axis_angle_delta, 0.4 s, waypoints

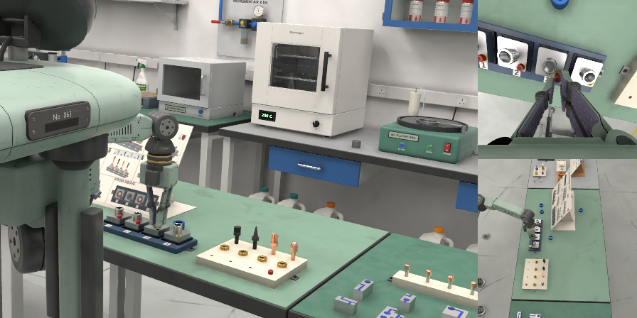R 766 64 69, 0 0 -100, 1 -100 0, 11. Base. Camera -605 -614 584, 92 31 -22, 34 -94 7

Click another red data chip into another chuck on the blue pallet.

position: 0.0 0.0 -0.6; rotation: -0.87 -0.49 0.01 0.1; gripper: 0.0
base: 0.0 0.0 0.0
